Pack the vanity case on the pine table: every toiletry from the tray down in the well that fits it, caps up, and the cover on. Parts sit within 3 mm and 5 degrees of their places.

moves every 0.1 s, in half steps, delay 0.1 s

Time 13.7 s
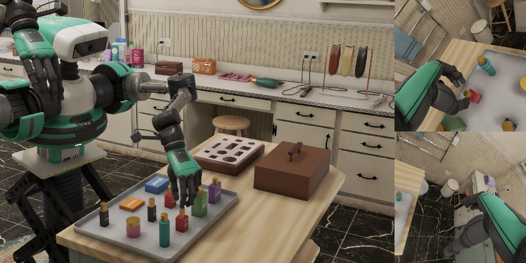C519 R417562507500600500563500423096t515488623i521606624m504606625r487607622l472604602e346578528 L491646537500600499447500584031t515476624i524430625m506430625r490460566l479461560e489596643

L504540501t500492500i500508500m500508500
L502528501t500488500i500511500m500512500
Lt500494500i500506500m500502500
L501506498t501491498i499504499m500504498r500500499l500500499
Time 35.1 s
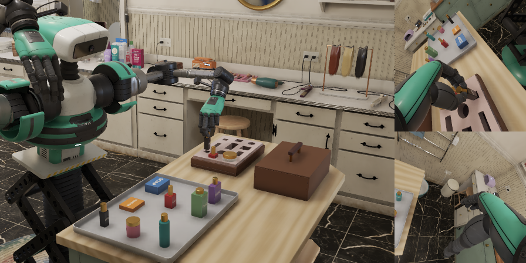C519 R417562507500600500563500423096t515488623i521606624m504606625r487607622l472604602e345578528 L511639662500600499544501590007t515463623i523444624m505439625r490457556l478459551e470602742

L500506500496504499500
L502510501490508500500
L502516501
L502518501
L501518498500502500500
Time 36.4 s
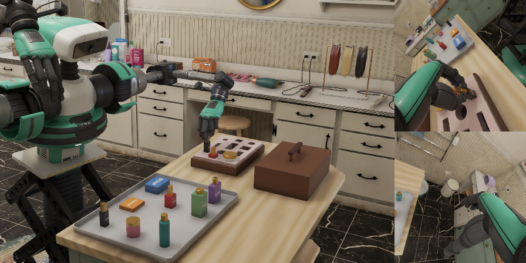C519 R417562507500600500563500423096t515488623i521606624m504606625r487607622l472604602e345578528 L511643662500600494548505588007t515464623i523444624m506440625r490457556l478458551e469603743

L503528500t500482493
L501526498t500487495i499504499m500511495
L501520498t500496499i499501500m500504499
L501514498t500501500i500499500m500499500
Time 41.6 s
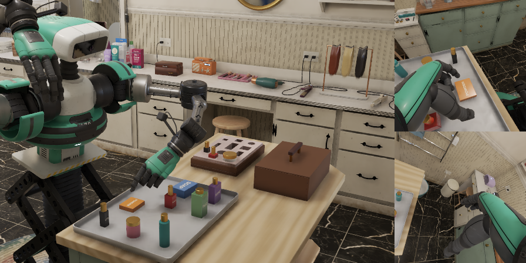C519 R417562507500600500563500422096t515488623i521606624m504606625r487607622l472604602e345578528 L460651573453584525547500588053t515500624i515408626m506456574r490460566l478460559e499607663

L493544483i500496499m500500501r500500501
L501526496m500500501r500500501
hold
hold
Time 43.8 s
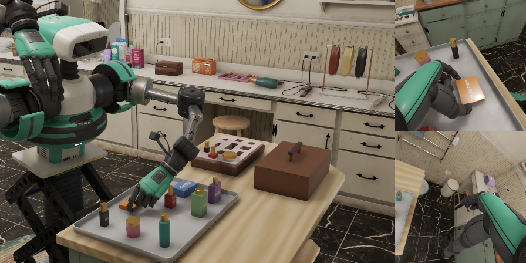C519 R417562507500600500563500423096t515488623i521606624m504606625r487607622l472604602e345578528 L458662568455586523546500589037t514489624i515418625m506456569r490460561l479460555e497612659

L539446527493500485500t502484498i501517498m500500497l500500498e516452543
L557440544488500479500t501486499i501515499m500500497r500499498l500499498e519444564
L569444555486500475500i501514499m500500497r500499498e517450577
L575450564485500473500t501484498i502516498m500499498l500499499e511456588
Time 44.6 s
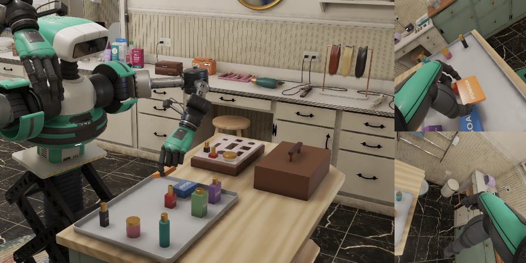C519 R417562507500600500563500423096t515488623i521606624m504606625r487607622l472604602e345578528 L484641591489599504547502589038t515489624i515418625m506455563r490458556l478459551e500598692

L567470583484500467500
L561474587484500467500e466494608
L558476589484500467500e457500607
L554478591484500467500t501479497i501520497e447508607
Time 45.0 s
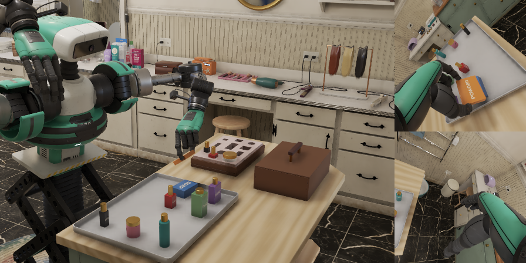C519 R417562507500600500563500423096t515488623i521606624m504606625r487607622l472604602e345578528 L495636606510599493546502589038t515489624i515418625m506455563r490457556l478458551e496597709

L552480593483500469500
L549482595481500467500
L545488597484500467500
L540492601484500467500t501481498i502519498
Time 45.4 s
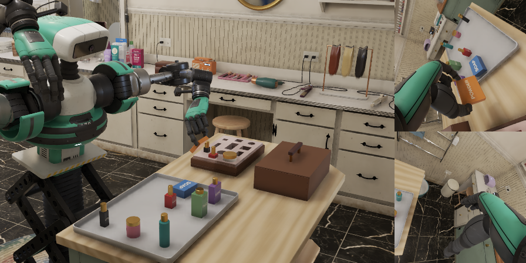C519 R417562507500600500563500423096t515488623i521606624m504606625r487607622l472604602e345578528 L506631625533592480546502589038t515489624i514418625m506455563r490457556l478458551e483601730

L537494601483500469500
L534500604481500467500e385540571
L531504607482500466500
L525508608484500467500
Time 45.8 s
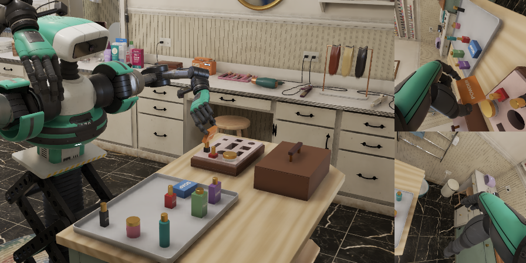C519 R417562507500600500563500423096t515488623i521606624m504606625r487607622l472604602e345578528 L514629646554578469547502588038t515489624i515418625m506455563r490457556l478458551e461607747

L522516608483500469500
L519528606483502469500e381564510
L517540602485500470500e393574493
L512556581489500478500
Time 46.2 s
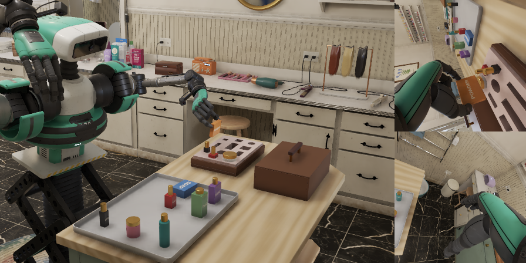C519 R417562507500600500563500423096t515488623i521606624m504606625r487607622l472604602e345578528 L518632668570559460548503588038t515489624i515418625m506455563r490457556l478458551e434618753

L507566556493500485500
L504558525t501480497i502520497
L503542507e487498501
L503522500e499488504
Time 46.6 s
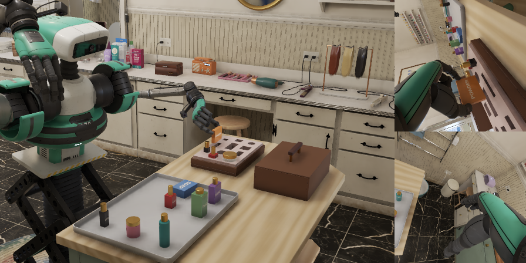C519 R417562507500600500563500422096t515488623i521606624m504606625r487607622l472604602e345578528 L519642678576550458548503588038t515489624i515418625m506455563r490457556l478458551e421629750

Le499490504
L501502498500500500500
Lt501481498i502519498
hold
L501506498e502494501
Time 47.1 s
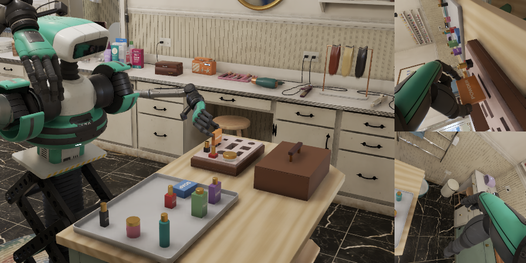C519 R417562507500600500563500423096t515488623i521606624m504606625r487607622l472604602e345578528 L519644678576550458548502588038t515489624i515418625m506455563r490457556l478458551e421628751

L501510498498502499500e500490503
L501516498e499486504
L503518500t501480497i502520497e497488505
L501516498e499494502
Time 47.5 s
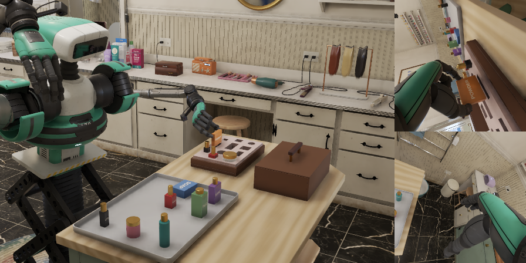C519 R417562507500600500563500423096t515488623i521606624m504606625r487607622l472604602e345578528 L519645678576549457548503588038t515489624i515418625m506455563r490457556l478458551e421626751

L501514498e499494502
L500512500e497498500
hold
hold
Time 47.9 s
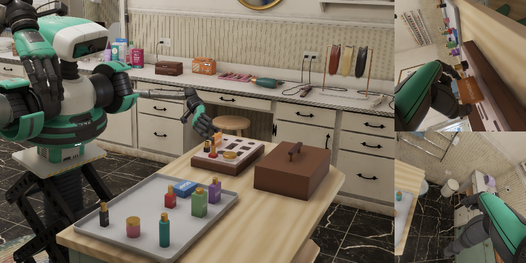C519 R417562507500600500563500423096t515488623i521606624m504606625r487607622l472604602e345578528 L519648678576549457548503588038t515489624i516418625m506455563r490457556l478458551e421625751

hold
L501514498
L501526498
L501530498t501481498i501519498
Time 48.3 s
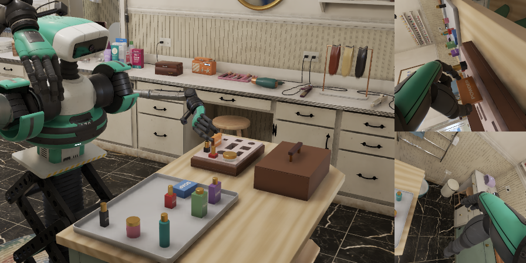C519 R417562507500600500563500423096t515488623i521606624m504606625r487607622l472604602e345578528 L519649678576549457548503588038t515489624i516418625m506455563r490457556l478458551e421626751

L501526498t501486499i501514499e498492503
L503518500t500495500i500505500e502488504
L503514500t500501500i500499500
Lt500501500
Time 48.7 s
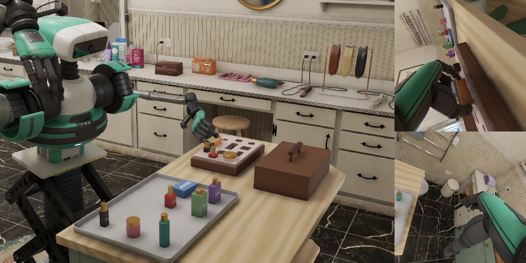C519 R417562507500600500563500423096t515488623i521606624m504606625r487607622l472604602e345578528 L519654678576549457548503588040t515491624i516417626m506455563r490457556l478458551e421625752

Lt500501500i500499500
Lt500502500i500498500
L501500498t500505500i500494500m500501502r500501501l500501501
L501492498t500505500m500501506r501503503l500500503
L501478498t500503500m500502507r500502506l500501503
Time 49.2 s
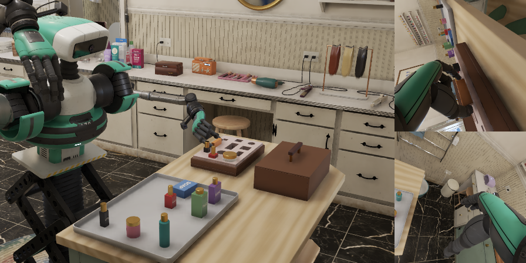C519 R417562507500600500563500423096t515488623i521606624m504606625r487607622l472604602e345578528 L519653678576549457548503588046t515495624i515412626m506456564r490458557l478459552e421625752

L501458498m500501507l501502506
L501444498m500500505r500500503
L501452498m500499504r500500502l500500503
L501468498r500500502l500500502
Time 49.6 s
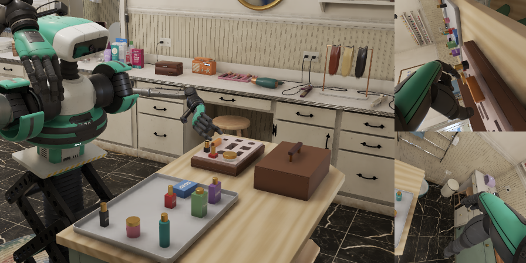C519 R417562507500600500563500423096t515488623i521606624m504606625r487607622l472604602e345578528 L519645678576550457548503588048t515497624i515410626m506457572r490460562l478461557e421623752

L503484500r500500502
Lr500500502
Lr500500502
hold
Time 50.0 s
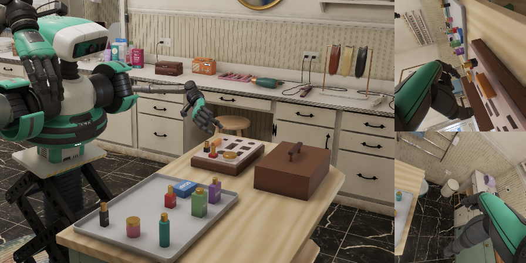C519 R417562507500600500563500423096t515488623i521606624m504606625r487607622l472604602e345578528 L519641678575550457548502588049t515497624i515410626m506456574r490460565l478461559e421622753

hold
Lt500501500i501498500m500500504
Lt500506500i503492500m499496522
Lt500512500i506487500m499474543
Lt500513499i506488499m500449543
Li505493499m501446525
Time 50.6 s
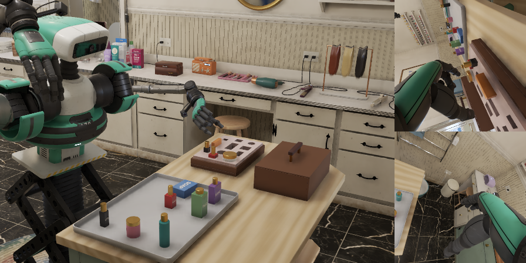C519 R417562507500600500563500423096t515488623i521606624m504606625r487607622l472604602e345578528 L519641678576549457548503588063t515504625i519401626m505450601r490460566l478461559e421622752

Lt500504499m501468506
Lm501484500
hold
L501502498
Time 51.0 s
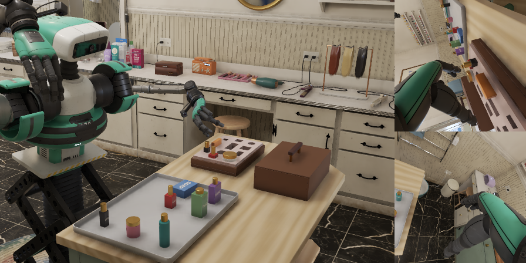C519 R417562507500600500563500423096t515488623i521606624m504606625r487607622l472604602e345578528 L519641678576549457548503588096t515512623i524395625m506397626r490460566l478461559e421622752

L502490497500498500500
L507478490500496503500t500497501i500503501m500503500
L518464471499488509500t500492502i500509501m500508500
L527456448496480517500t500489501i500512500m500511499
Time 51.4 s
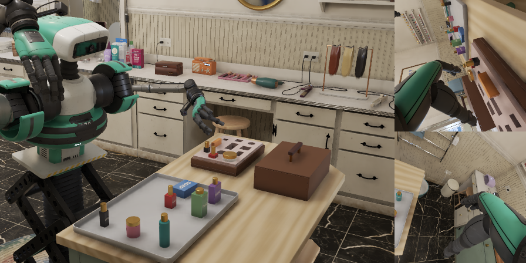C519 R417562507500600500563500423096t515488623i521606624m504606625r487607622l472604602e345578528 L520637677576550459546503589096t515511624i524397625m506396626r490460566l478461559e424619753

L532460430493474520500t500488500i500510499m500511499
L535468422493470524500t500490500i500509500m500512500
L532478420493468524500t500489500i500512500m500512500
L527482419493468524500t500487500i500512500m500512500
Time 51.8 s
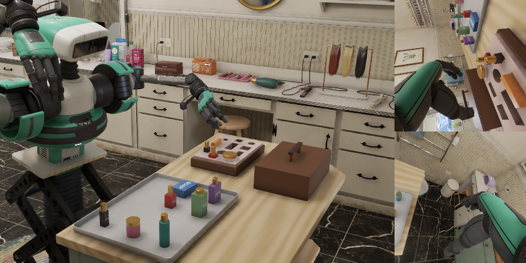C519 R417562507500600500563500423096t515488623i521606624m504606625r487607622l472604602e345578528 L526629664574561471527513595069t515496625i524412626m506411625r490460566l478461559e439605754

L523488418491470523500t500489500i500511500m500512500
L521490417491470523500t500490500i500505500m500506500
L518494418493468524500t500498500i500504500m500505500
L517494419493468524500t500497500m500503500
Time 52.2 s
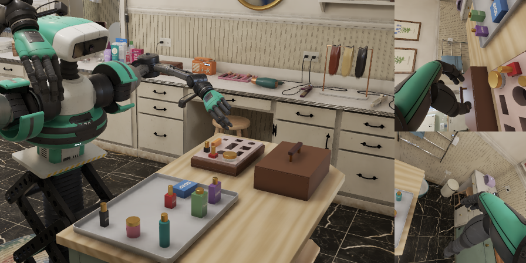C519 R417562507500600500563500423096t515488623i521606624m504606625r487607622l472604602e345578528 L530627650568571481507519598045t515483625i524425626m506423625r490460566l478461559e453596751

L513496421491468523500m500501500
L510496422492466521500t501488498i500506499m500505499r500499498l501500499
L508498422494466523500t500497500i500502500m500501500r500499500l501500500
L503500422494468523500t500501500i500499500r500500501
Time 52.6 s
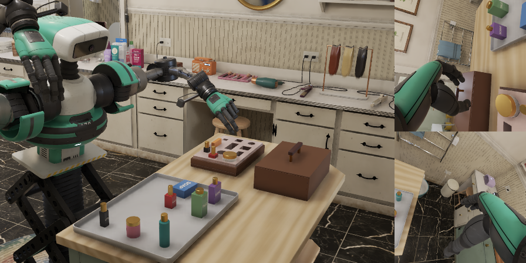C519 R417562507500600500563500423096t515488623i521606624m504606625r487607622l472604602e345578528 L532626635558581491482524595036t515478624i524428625m506427625r490460565l479461559e472600740

L499504424493468524500l500500501
L497504424493468524500
L492508424494468523500
L488510423496468524500t500501500
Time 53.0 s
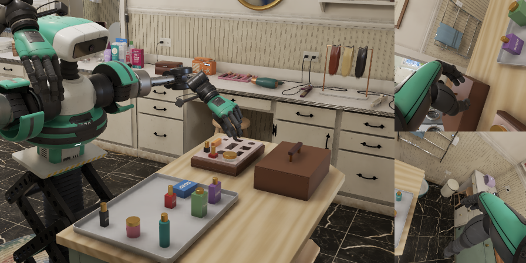C519 R417562507500600500563500422096t515488623i521606624m504606625r487607622l472604602e345578528 L532627620544590498457523587037t515479624i524427625m506427625r490460566l479461560e488605724

L485512424496468524500e545508400
L482514424493468524500
L477518425493470524500
L473522427493470524500
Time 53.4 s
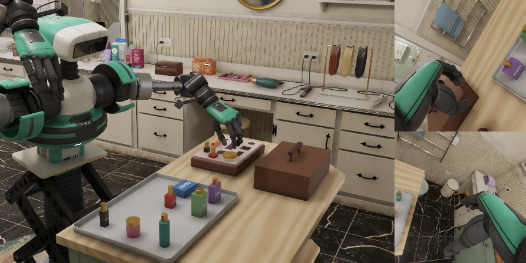C519 R417562507500600500563500422096t515488623i521606624m504606625r487607622l472604602e345578528 L528629604527596502435517574038t515480624i524427625m506427625r490460566l479461560e497608704

L470526428494470523500
L468532427494470523500
L466544433494472523500e502510421
L470552442493476520500e497512437
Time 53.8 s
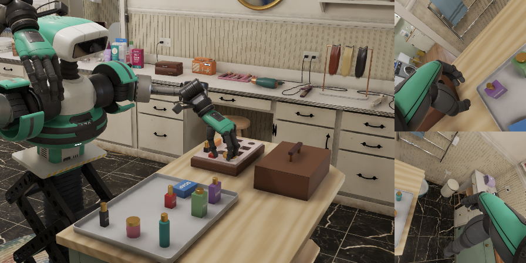C519 R417562507500600500563500422096t515488623i521606624m504606625r487607622l472604602e345578528 L521633589510600501419507558038t515480624i524427625m506427625r490460566l479461560e501611685

L481548465496484512500
L493538483
L499522494499498502500
hold
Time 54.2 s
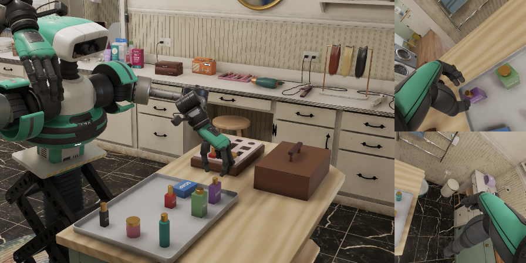C519 R417562507500600500563500423096t515488623i521606624m504606625r487607622l472604602e345578528 L516642581500600500412500547038t515480624i524427625m506427625r490460566l479461560e500614676

hold
hold
L503516500
L503532500
L502550501
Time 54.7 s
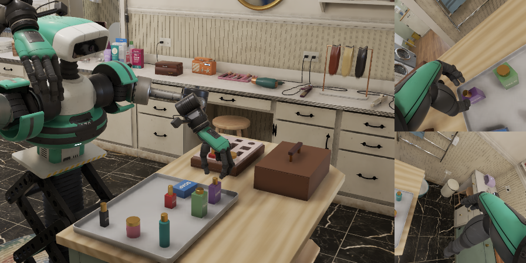C519 R417562507500600500563500423096t515488623i521606624m504606625r487607622l472604602e345578528 L516644581500600499412500547038t515480624i524427625m506427625r490460566l479461560e500615676

L501556498t500497500i500502500m500502500
L501548498t500492500i500508500m500508500
L501532498t500488500i500512500m500512500
L501518498t500496500i500502500m500501500r500500499
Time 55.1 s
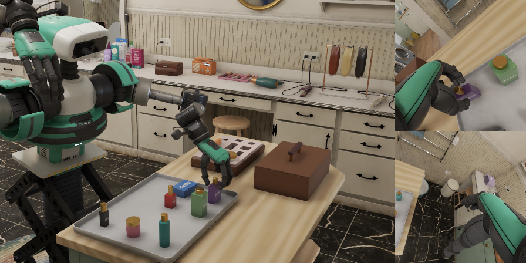C519 R417562507500600500563500423096t515488623i521606624m504606625r487607622l472604602e345578528 L516653581500600499412500547032t515476624i524430625m506430625r490460566l479461560e499619677

Lt501485496i499506498m500506498r500500498l500500498
Lt502474490i498512496m499512495r500500497
Lt504468486i498517494m499517493r500500497l501500497
Lr500500497
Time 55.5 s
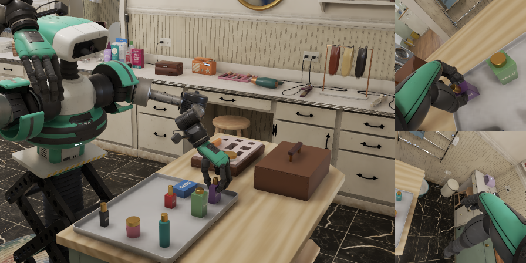C519 R417562507500600500563500423096t515488623i521606624m504606625r487607622l472604602e345578528 L516655581500600499412500547017t515467623i523436625m506436625r490460564l479461558e499620678

Li498517494r500500497l501499497
Lr500500497
L503502500t503470487r500500497l500500498
L502492501t503471487i498516494r500499497l500500498
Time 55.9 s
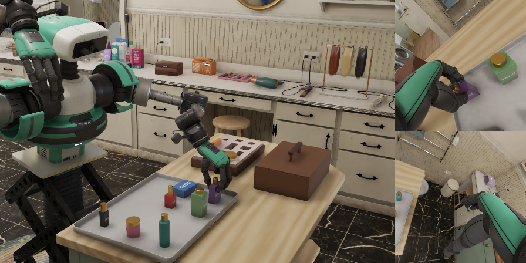C519 R417562507500600500563500423096t515488623i521606624m504606625r487607622l472604602e345578528 L516655581500600499412500547016t516467623i524436625m506436625r490460561l479460555e499620678

L504478505t503472488i498515495m499514494l500500498
L510460521t503473489r500499498l500499498e506474519
L518448544t503474489i497514495e509468540
L527444570m499513495r500499499l500499499e505466562
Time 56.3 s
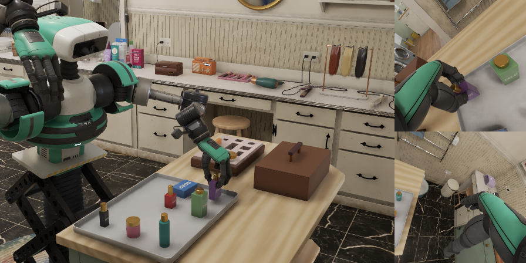C519 R417562506500600500563500423096t515488623i521606624m504606625r487607622l472604602e345578528 L517651583500600499412500547016t515467624i524437625m506436625r490459558l479460552e499618679

L531452588t502475490l500499499
L536458596
L536468598r499499499
L536472598
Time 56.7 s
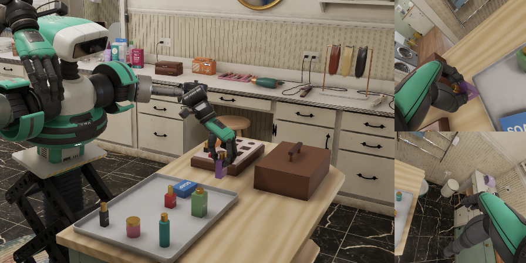C519 R417562507500600500563500423096t515488623i521606624m504606625r487607622l472604602e345578528 L522640599500600499412501547016t515468624i523436625m506436625r490458557l478458551e499613695

L535476600t502476491i499513496
L537480601
L538484602
L537490604m500512495
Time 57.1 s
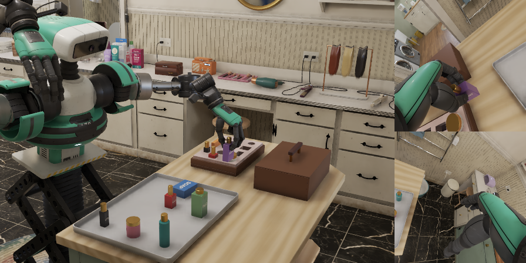C519 R417562507500600500563500423096t515488623i521606624m504606625r487607622l472604602e345578528 L529634620500600499412501547017t515468624i524437625m506437625r490457556l478458551e493609714

L537496604
L537506604t502477491i498512496m500511495
L535516600
L530532587
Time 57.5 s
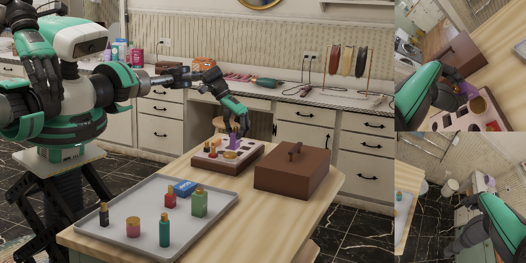C519 R417562507500600500563500423096t515488623i521606624m504606625r487607622l472604602e345578528 L536633642500600499412501547017t515468624i524437625m507437625r490457556l478458551e482603731

L526544567
L517546539
L507536515
L502522501
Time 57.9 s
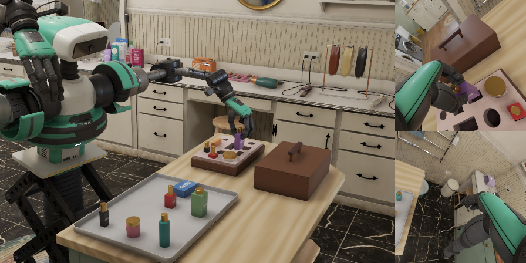C519 R417562507500600500563500423096t515488623i521606624m504606625r487607622l472604602e345578528 L541640656500600499412501547017t515468624i523437625m507437625r490457556l478458551e473599739

hold
hold
hold
L501506498500500497500
L500510497
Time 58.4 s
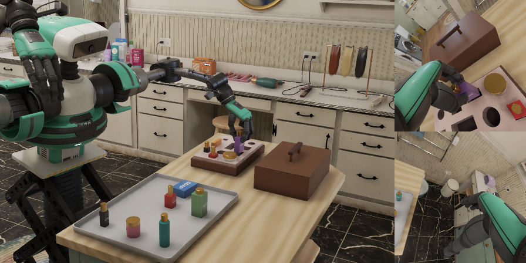C519 R417562507500600500563500423096t515488623i521606624m504606625r487607622l472604602e345578528 L541642657500600499412501547017t515468624i523437625m507437625r490457556l478458551e473599739

L498514499500500497500
L501516498
L503516500
L501516498
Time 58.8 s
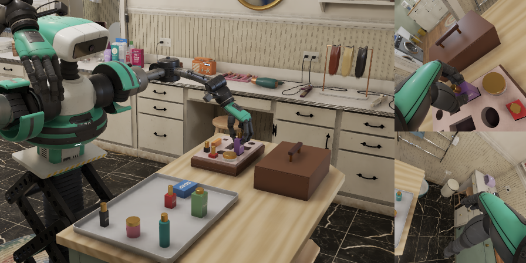C519 R417562507500600500563500423096t515488623i521606624m504606625r487607622l472604602e345578528 L541644656502600498412503547017t515468624i523437625m507437625r490457556l478458551e472599740

hold
hold
hold
L501514498
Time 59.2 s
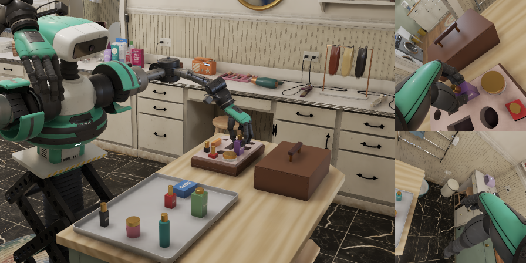C519 R417562507500600500563500423096t515488623i521606624m504606625r487607622l472604602e345578528 L541646656502600498412503547017t515468624i523437625m507437625r490457556l478458551e472599740

L501526498
L501530498
L503526500t502482494i499509497m499509496
L501518498t501494498i500503499m500503499
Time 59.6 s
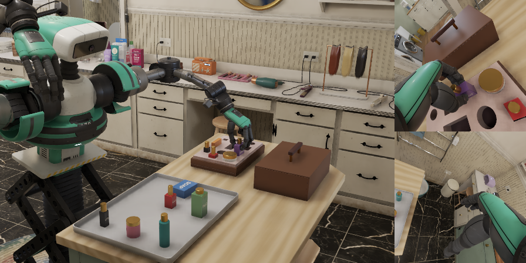C519 R417562507500600500563500423096t515488623i521606624m504606625r487607622l472604602e345578528 L541650656502600498412503547017t515468624i523437625m507437625r490457556l478458551e472599740

L501514498t500501500i500499500m500499500
L501508498t500501500i500499500m500499500
Lt500501500i500498500m500498500
Lt500502500i500498500m500498500
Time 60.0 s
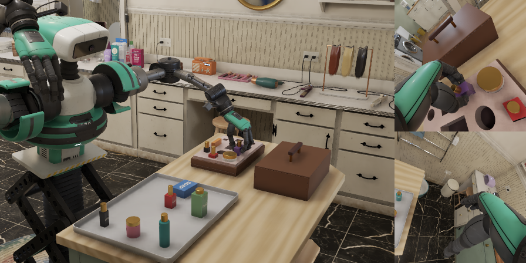C519 R417562507500600500563500423096t515488623i521606624m504606625r487607622l472604602e345578528 L541652656502600498412503547021t515470624i524435625m507435625r490457556l478458551e473599740

L501500498t500505500i500495500m500496500r500501501l500501501
L501490498t500505500i500496500r500503503
L500476497i500498500r500502506l501502505
L494454488l501501504
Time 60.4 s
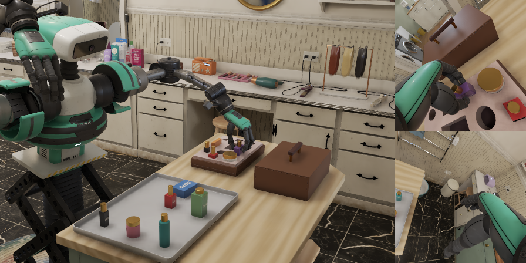C519 R417562507500600500563500423096t515488623i521606624m504606625r487607622l472604602e345578528 L541650656502600498412503547030t515475624i524430625m507431625r490460558l478459552e473599740

L485436473t500503500i500498500m500497500
L469434447t500509500i500492500m499491500r500500502l500500502
L455444425t500511500i500489500m499489500r500500502
L445460411m500492500r500500502l500500502
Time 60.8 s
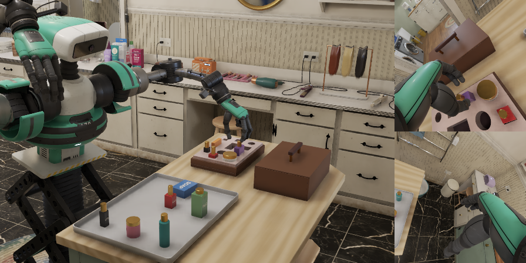C519 R417562507500600500563500422096t515488623i521606624m504606625r487607622l472604602e345578528 L536637649502600498412503547042t515481624i524425625m506424625r490460563l478460557e475600738

L443472407r500500502e558524441
L440480404r500500502l501500502e560520425
L439484402e561520413
L438492401500500503500e557518404
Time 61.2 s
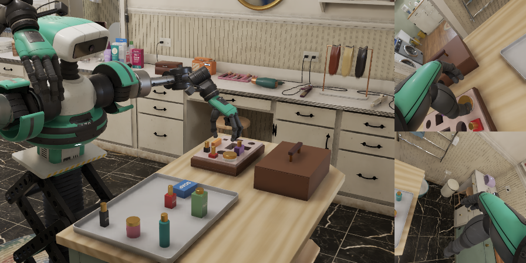C519 R417562507500600500563500423096t515488623i521606624m504606625r487607622l472604602e345578528 L524631630502600498412503547053t515487624i524419625m507419625r490460565l479461559e486605726

L438496401e551514399
L439498402e543510393
L438502403e535508390
L437504402e527506387
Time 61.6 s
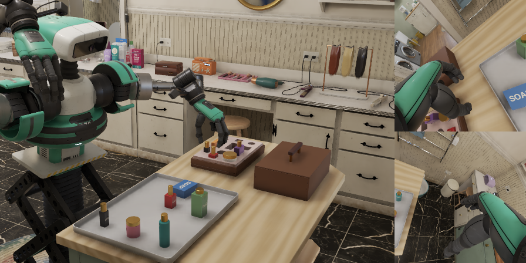C519 R417562507500600500563500423096t515488623i521606624m504606625r487607622l472604602e345578528 L511630610501600499412501547054t515487624i524419625m507419625r490460566l479461559e497608706

L437506402e518502383
L438508401e508498384
L438510403e498496384
L438510403e490494388
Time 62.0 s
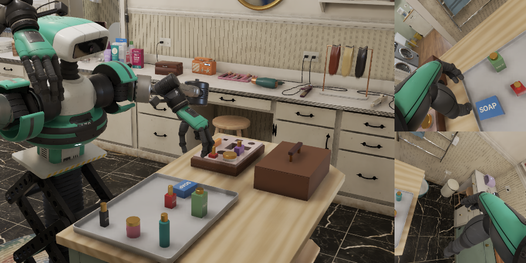C519 R417562507500600500563500423096t515488623i521606624m504606625r487607622l472604602e345578528 L499630590501600499412501547054t515487624i524419625m507419625r490460566l479461559e501610683

L438514403e482496390
L439516402e473494391
L438518403e466494396
L440522404499500502500e458494400
